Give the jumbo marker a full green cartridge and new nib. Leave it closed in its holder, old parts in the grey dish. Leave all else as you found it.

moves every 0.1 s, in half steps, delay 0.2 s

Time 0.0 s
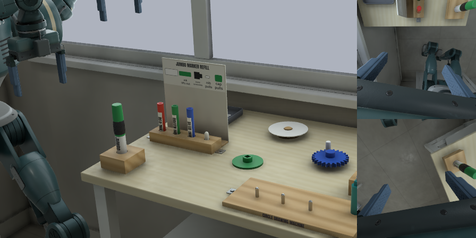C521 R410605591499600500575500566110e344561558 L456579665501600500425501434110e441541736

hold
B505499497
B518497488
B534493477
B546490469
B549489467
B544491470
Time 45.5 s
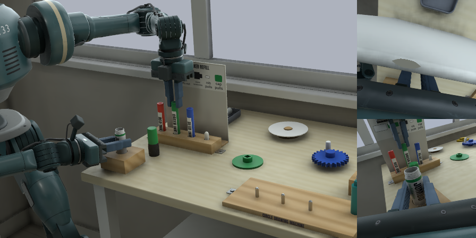C521 R456649610585509552552500415025e340640553 L488637638500600500582500442017e471592710

L440430447
L422438434502504501500
L412450427
L407464420499502502500e520414420
L407474420499502502500e513418412
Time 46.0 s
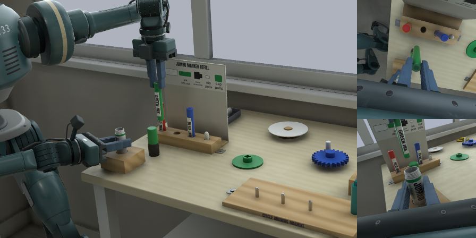C521 R456649610585509552552500415025e340640553 L474619625501600501580500441017e478575697

L417488430e506432415
L435498444499502502500e500448430
L462504467e500476457
R500500500 L485502486
hold
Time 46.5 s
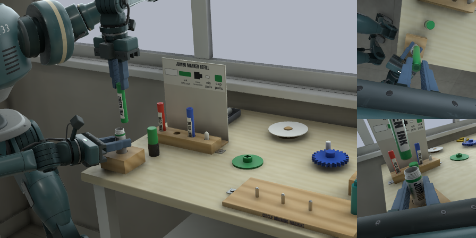C521 R456649610585509552552500415025e340640553 L453615607501600501579499439017e479559678

hold
L501508498
L501514498
L501522498
L500524500e500498500
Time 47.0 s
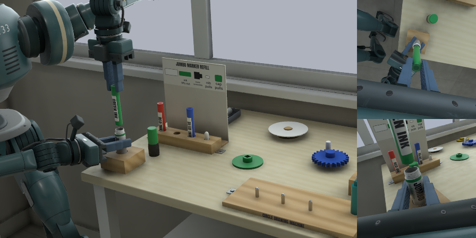C521 R456649610585509552552500415025e340640553 L453616607500600500579500439017e480560678

L500524500e498494499
L500520500e498494499
L500520500e500500497
Le501502498
L502512501
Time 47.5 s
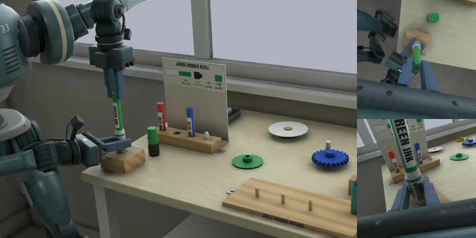C521 R456649610585508552552500415025e339641554 L453620607500600500579499439017e479559677

hold
L502514501
L502526501
L502542501
L502558501
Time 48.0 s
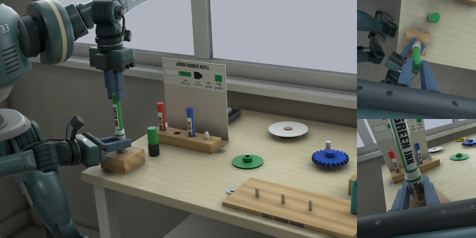C521 R456649610585508552552500415025e339641554 L453620607501600500579499439017e480559677

L502570501e503504490
L500572503e502502487
L500570503e502498481
L502562501502500501500e500494477
L502554501
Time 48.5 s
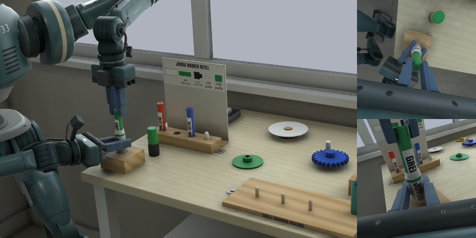C521 R456649610585508552552500415025e339641554 L453635607501600499579499439017e480560675

L500544503
L500536503
L502530504
hold
hold
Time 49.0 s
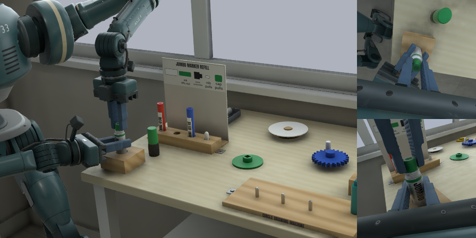C521 R456649610585508552552500415025e339641554 L453641607500600499579499439018e480559672

L502520504
L502514504
L502506504
L502502504503500500517
L502500504
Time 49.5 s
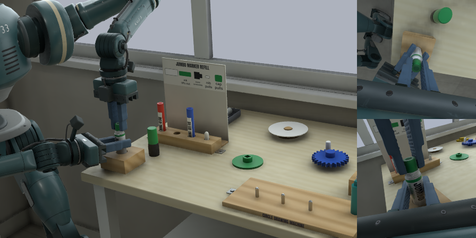C521 R456649610585509552552500415025e340640553 L453641607500600499579499439017e480559673

hold
hold
L500496500
L503480502
L511466506500500500508
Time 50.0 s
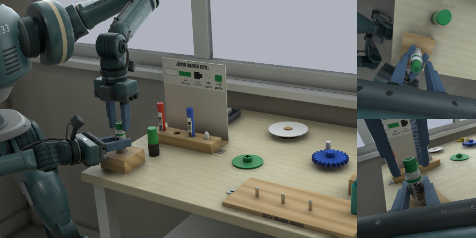C521 R456649610585509552552500415025e340640553 L453641607500600500579500439034e480559672

L527466518
L544480528
L562508541
L571534548
L566544545
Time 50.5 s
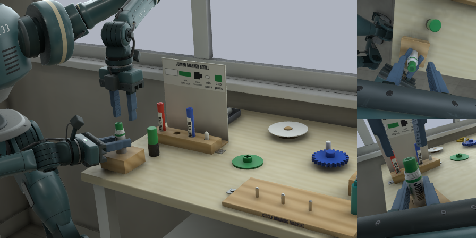C521 R456649610585509552552500415025e340640553 L460634612500600500579500439042e479563684

L554540535
L528524519
hold
hold
L500500500
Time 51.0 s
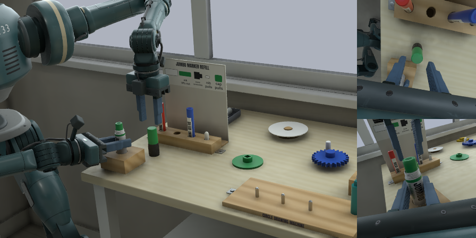C521 R456649610585509552552500415025e340640553 L473643621500600500579500439042e479573694

L500502500
L500512500
L500526500e504512495
L500538500e505512494
L500546500e505506494
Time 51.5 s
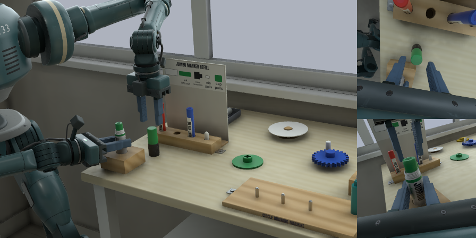C521 R456649610585509552552500415025e340640553 L473645621500600501579500439042e479574694

L500550500e505500486
L498550499
L500550500
L500548500
L500542500
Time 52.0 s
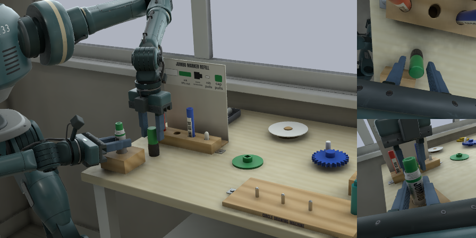C521 R456649610585509552552500415025e340640553 L473657621500600501579500439042e481574689

L498532499e505488476
L498518499e503488482
Le501492496
hold
L500498500500498500460
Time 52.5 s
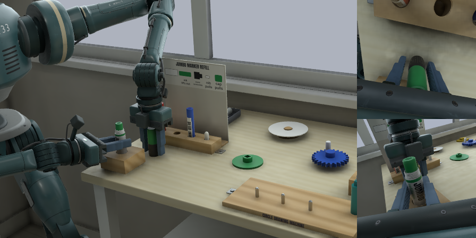C521 R456649610585509552552500415025e339641554 L473665621500600501579500439042e482572685

L500500500500498500460
L500500500500500500460
hold
hold
hold
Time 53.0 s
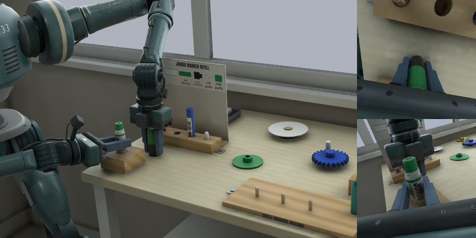C521 R456649610585509552552500415025e339640553 L473665621500600500579500439029e482572685

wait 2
L498478499
L494454495
L483430490500502500500
L473414482
L467404478500504500500
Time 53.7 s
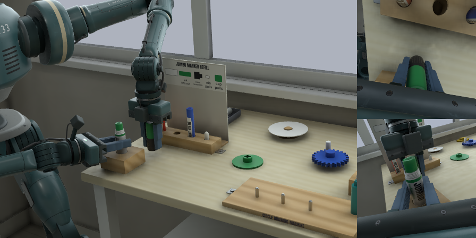C521 R456649610585509552552500415025e339641553 L471657620500600500579500439029e481571687

L459402474500504500500
L450416467500504500500
L445438464502504501500
L445466464502504501500
L450486467e496470449
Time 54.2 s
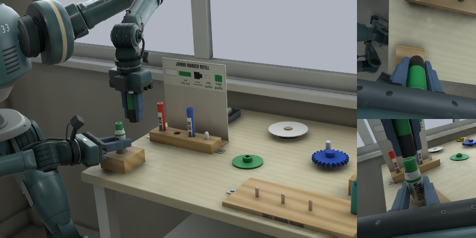C521 R456649610585509552552500415025e339641553 L460634612501600500577500436029e478558681

L470498480499502502500
L489500492
hold
hold
L501510498
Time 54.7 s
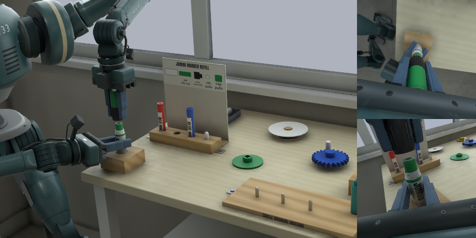C521 R456649610585509552552500415025e340640553 L453632607500600500576500435029e478554674

L502522497
L502530497
L503532500
L500526500
L500520500500508500500
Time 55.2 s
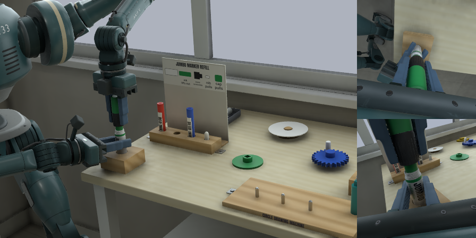C521 R456649610585509552552500415025e340640553 L453638607500600500576500435029e478555672

L500510500498548499500
L502506501498594499500
L502502501500618500500e508516503
L500500500500622500500
L500500500498620499500
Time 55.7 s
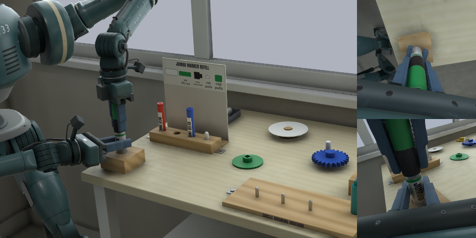C521 R456649610585509552552500415025e340640553 L453640607500600500530500405029e479557672

L500500500498622499500
L500502500500622500500e504514501
L500502500500622500500
L500500500500622500500
L500500500500622500500
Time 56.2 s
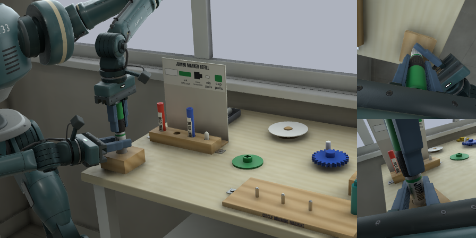C521 R456649610585509552552500415025e340640553 L453640607500600500428500430029e480560672

L502500501500622500500e505514504
L500500500500620500500e502504501
L500502500500622500500e498494496
L500500500500622500500
L502500501500622500500
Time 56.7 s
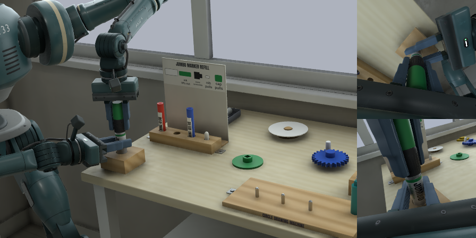C521 R456649610585509552552500415025e340640553 L453641607500600500406500533029e481561672

L502500501500620500500
L500500500500622500500
L500500500500622500500e498494496
L500502500500622500500
L500500500500622500500
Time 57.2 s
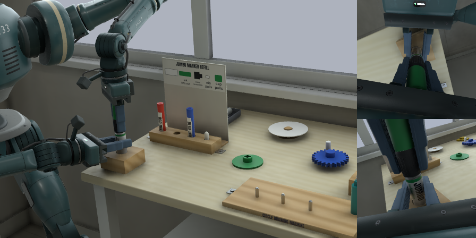C521 R456649610585509552552501415025e340640553 L453641607500600500487500599029e481561672

L502500501500622500500
L502500501500622500500
L502500501500622500500
L500502500500620500500e498492496
L500502500500622500500
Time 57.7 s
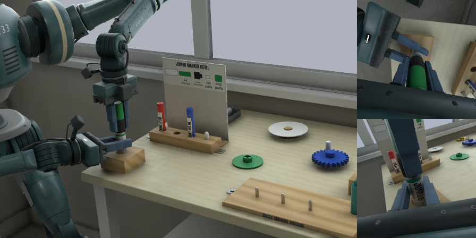C521 R456649610585509552552501415025e340640553 L453641607500600500583500556029e481562673

L500500500500614497500
L502500501500574500500
L502500501500528500500
hold
hold
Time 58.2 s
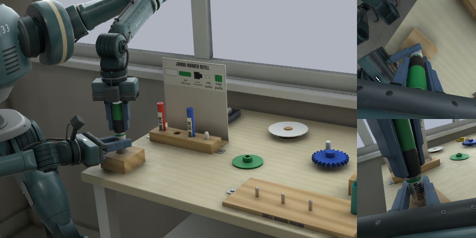C521 R456649610585509552552500415025e340640553 L453641607500600499598500482029e481561673

L499500502501500498510
L500502503501492498500
L500502503503450500500
L499500502502406501500
L499500502502384501500
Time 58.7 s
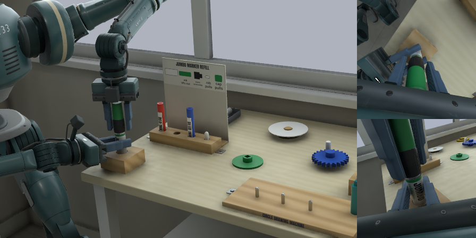C521 R456649610585509552552500415025e340640553 L453641607500600500600500496039e481561672

L499500502502380501500e498494499
L498500499500380500500
L500500500500380500500
L500500500502380501500
L500500500502378501500e495490496
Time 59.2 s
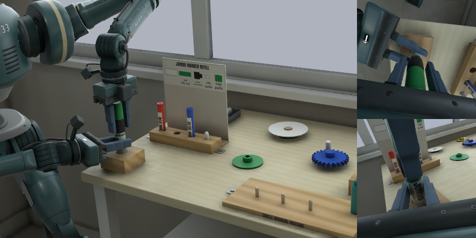C521 R456649610585509552552500415025e339640553 L453641607500600500552500586039e480558672

L500500500503378500500
L500500500503378500500
L498500499502378501500e497490498
L498500499500380500500
L500500500502380501500
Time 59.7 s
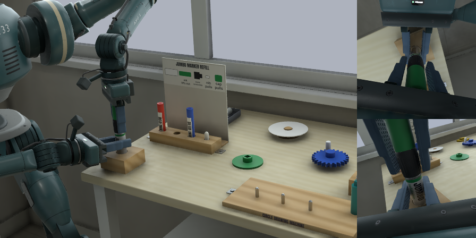C521 R456649610585509552552500415025e340640553 L453641607500600500446500584039e478555671

L500500500502380501500
L500500500500378500500
L499500502503378500500
L500500500502380501500e493486492
L500500500502380501500
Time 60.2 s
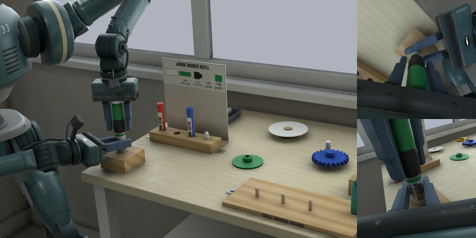C521 R456649610585509552552500415025e340640553 L453641607500600500400500491039e476550669

L500500500500380500500
L498500499500388500500
L498500499502428501500
L500500500502472501461
hold
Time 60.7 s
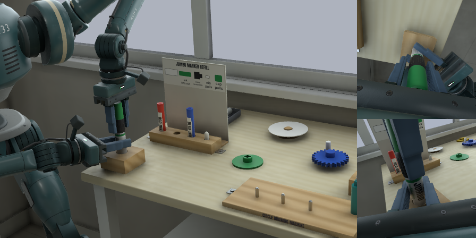C521 R456649610585509552552500415025e339641553 L453641607500600500451500413039e474545667

hold
hold
L500500500500508500500
L500500500498550499500
L502500501498594499500
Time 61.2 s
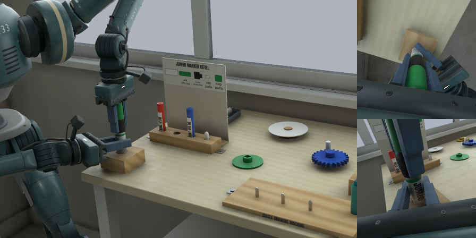C521 R456649610585509552552500415025e340640553 L453641607500600500450500413028e474545667

L502500501498616499500
L500500500500622500500
L500500500500622500500
L500500500499622502500
L499500502499622502500
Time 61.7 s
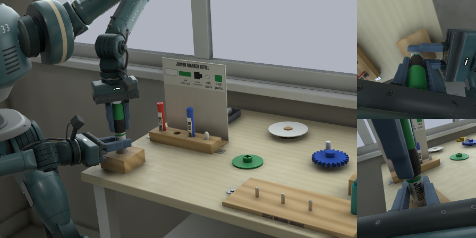C521 R456649610585509552552500415025e340640553 L453641607501600500400501494028e476550669

L499500502499622502500
L499500502500620500500e510522507
L499500502500622500500
L499500502502622501500
L499500502502622501500
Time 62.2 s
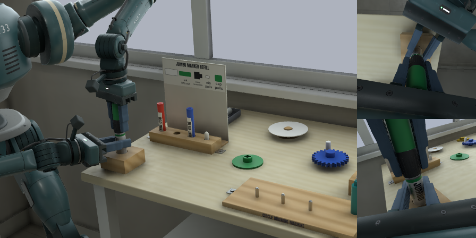C521 R456649610585509552552500415025e339640553 L453641607501600499450501586028e479555671

L498500503502622501500
L498500503502624501500
L498500503502624501500e504514501
L498500503503624500500
L499500504503620500500
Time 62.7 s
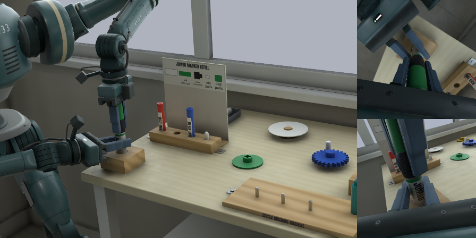C521 R456649610585508552552500415025e339641553 L453641607500600499555501583028e480558672

L499500504503622500500
L499502504501622498500e504512501
L499502504501614498500
L500500503503574500500
L502500504503530500500
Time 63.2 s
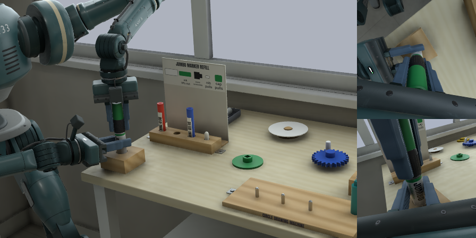C521 R456649611585508552552500415025e339641554 L453641607500600499600500491028e481561673

hold
hold
L500500500500500500500
hold
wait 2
L500500500500500500500
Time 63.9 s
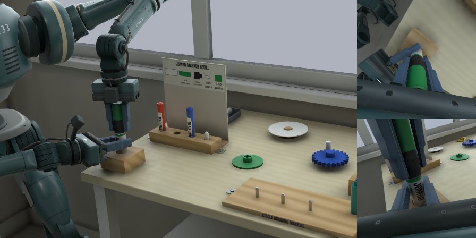C521 R456649610585509552552500415025e340640553 L453641607500600498597500477028e481561673

hold
hold
hold
L500500500500500500510
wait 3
L500500500500498500500
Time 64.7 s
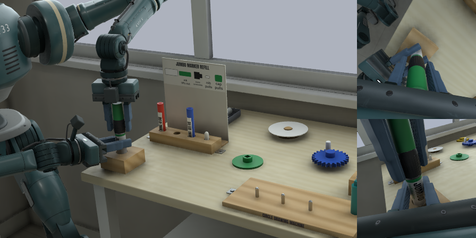C521 R456649610585508552552500415025e339641554 L453641607500600498597500477038e481561673

L500500503503466500500
L500500503504420501500
L500498503504388501500
L500498500503380500500e498492496
L500500500500380500500
L500502500500378500500
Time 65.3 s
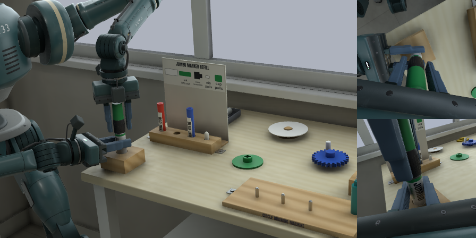C521 R456649610585509552552500415025e339641554 L453641607500600500589500546038e480559672

L499500502502378501500
L500500500502378501500
L500500500502378501500e497492498
L500500500503380500500
L500500500502378501500
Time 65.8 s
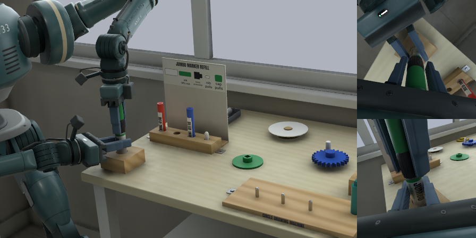C521 R456649610585509552552500415025e339641553 L453641607500600500500500600038e479556671

L498500499500378500500
L500500500502380501500e495488496
L500500500502378501500
L500500500502378501500
L497500500503378500500e493484492
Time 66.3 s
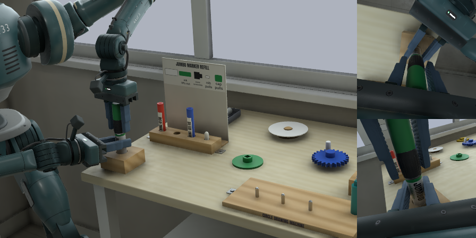C521 R456649610585509552552500415025e339641554 L453641607500600500410500545038e478553670

L498500499503378500500
L500500500502380501500
L500500500500378500500
L500500500500378500500
L500500500502408501500
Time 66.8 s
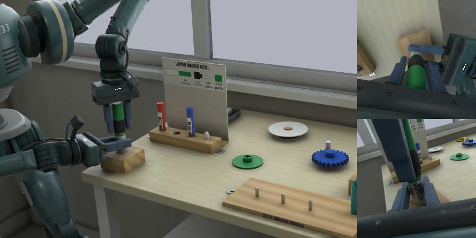C521 R456649610585509552552500415025e339641554 L453641607500600500420500440038e475548668

L500500500502456501462
hold
hold
hold
hold
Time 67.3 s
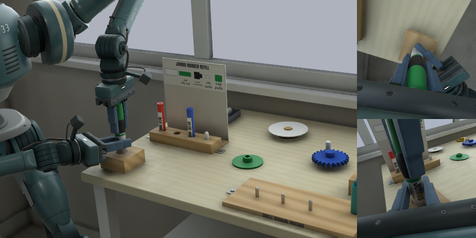C521 R456649610585509552552500415025e339641554 L453641607500600500451500413029e474545667

L500500500500532500500
L500500500498578499500
L500500500498610499500
L500500500498620499500
L500500500500622500500
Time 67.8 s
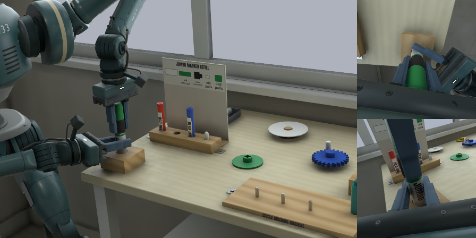C521 R456649610585509552552500415025e339640553 L453641607500600500417500445029e475548668

L500500500499622502500
L500500500499622502500
L499500502499622502500
L499500502500622500500
L499500502500622500500e508520506
